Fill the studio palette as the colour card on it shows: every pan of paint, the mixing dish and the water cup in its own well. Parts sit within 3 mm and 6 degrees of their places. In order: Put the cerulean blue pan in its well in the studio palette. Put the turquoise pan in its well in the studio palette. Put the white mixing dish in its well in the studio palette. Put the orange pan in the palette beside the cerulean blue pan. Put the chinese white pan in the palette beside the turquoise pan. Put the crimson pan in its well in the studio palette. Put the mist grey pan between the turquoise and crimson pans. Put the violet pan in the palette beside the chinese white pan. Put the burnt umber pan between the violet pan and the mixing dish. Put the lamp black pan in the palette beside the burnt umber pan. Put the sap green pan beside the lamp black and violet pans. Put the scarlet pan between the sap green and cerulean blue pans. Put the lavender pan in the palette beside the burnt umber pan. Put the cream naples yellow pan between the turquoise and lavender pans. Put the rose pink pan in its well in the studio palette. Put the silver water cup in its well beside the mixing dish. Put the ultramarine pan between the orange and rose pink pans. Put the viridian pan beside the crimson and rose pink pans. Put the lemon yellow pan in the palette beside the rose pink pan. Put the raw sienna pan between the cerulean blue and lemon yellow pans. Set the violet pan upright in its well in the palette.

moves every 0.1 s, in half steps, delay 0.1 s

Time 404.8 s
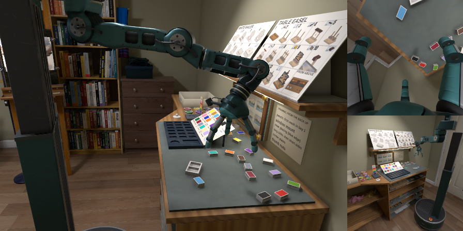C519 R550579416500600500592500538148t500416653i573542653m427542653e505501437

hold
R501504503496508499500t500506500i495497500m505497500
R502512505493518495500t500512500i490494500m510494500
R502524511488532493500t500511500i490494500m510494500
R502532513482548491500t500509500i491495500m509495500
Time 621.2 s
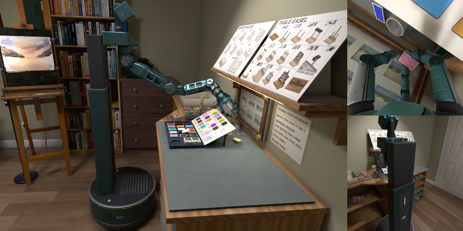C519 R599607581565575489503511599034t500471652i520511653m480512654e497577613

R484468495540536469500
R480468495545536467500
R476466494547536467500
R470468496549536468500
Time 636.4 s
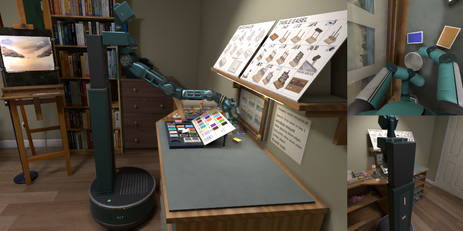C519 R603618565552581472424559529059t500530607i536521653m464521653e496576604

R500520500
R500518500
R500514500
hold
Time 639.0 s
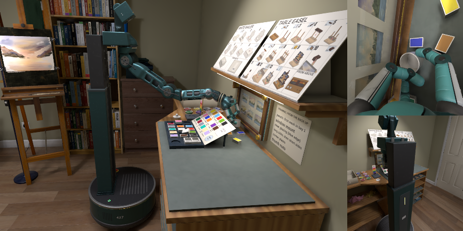C519 R602610563554576463425563521049t500530607i530517654m470517653e494580605

R443414458457518491500
R428422448465526491500
R418438444473532492500
R410458441482538495500
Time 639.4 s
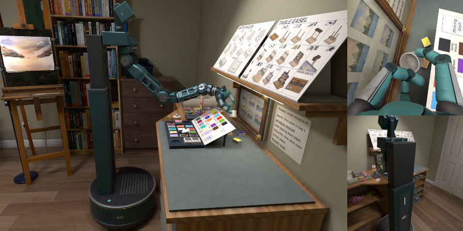C519 R589593553551558436432572511049t500530607i530517654m470517653e487590608

R404472441490544495500
R396486440496548496500
R390496438498550496500
R390506440500552496500
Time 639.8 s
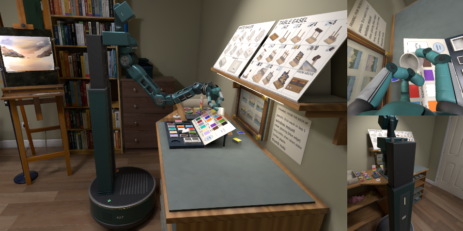C519 R567587540529552420440576527049t500530607i530517654m470517653e481596608

R390512440502554496500
R390518442504554494500
R388524442505554492500
R390530444505552490500
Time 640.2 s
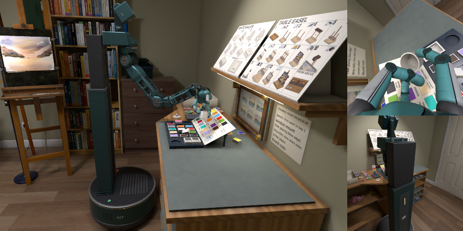C519 R542590527499553415458577548049t500530607i530517654m470517653e478598605

R392538446507552486500
R394546448511554481500
R399554450514552473500
R417558458519548465500
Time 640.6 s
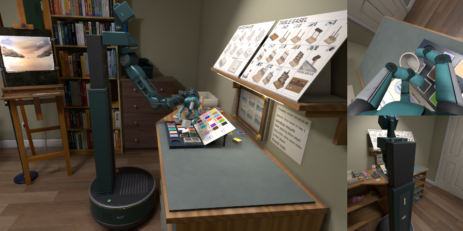C519 R518599516475560424490576564049t500530607i530517654m470517653e475599600

R436558467521542461500
R461544481516530467500
R483528491512518477500
R494514498507510486500
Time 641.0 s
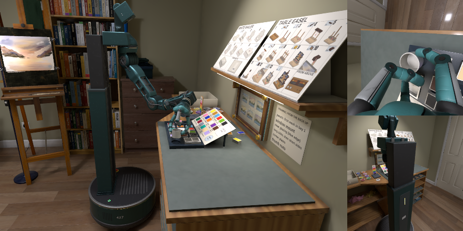C519 R506611511474576440527565571049t500530607i530517654m470517653e472597593

hold
hold
hold
R500512502
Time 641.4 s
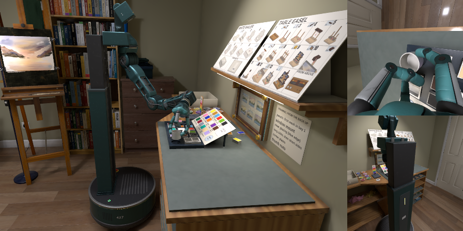C519 R505612510475578443532562572049t500530607i530517654m470517653e473597591

R500526502500502502500
R500526502
R502518502
R500512500
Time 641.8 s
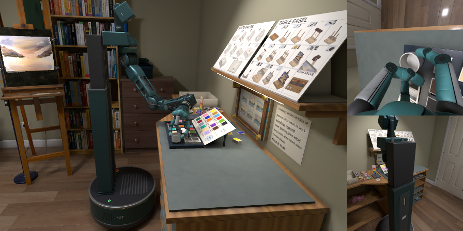C519 R505617511474578443532563571049t500530607i530517654m470517653e472597592

R500506500
R500504502504500500500
R500504502506500500500
R500504498508500503500
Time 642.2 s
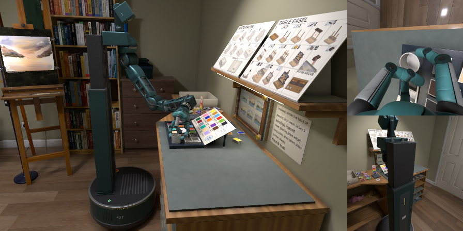C519 R506618511474579444532562572049t500530607i530517654m470517653e472597592

R500506496510500505500
hold
hold
hold
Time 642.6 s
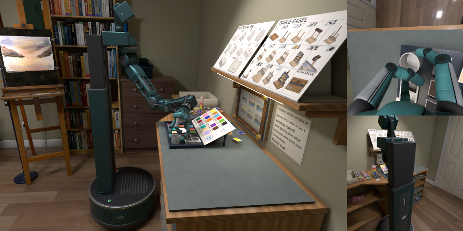C519 R505619510472581448530559575049t500530607i530517654m470517653e473596590

Ri502501500m496503500
R502500500i504502500m493504500
Ri505503500m493504500
hold
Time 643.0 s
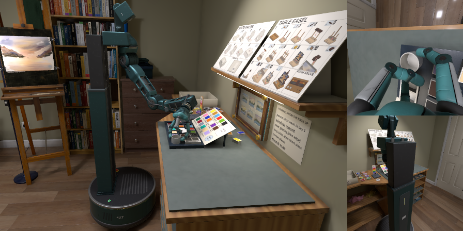C519 R506619510472581448530559575054t500530607i532518654m466520653e473596590

Ri501500500m500500499
Ri499500499m502499499
Rm503498500
Rm502499500
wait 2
R498484500
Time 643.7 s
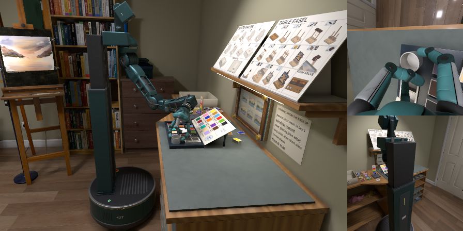C519 R506619510472581448530559575055t500530607i533519653m466520653e473596590

R498466500
R498458502496500496500
R494458504493498489500
R483452511487498481500
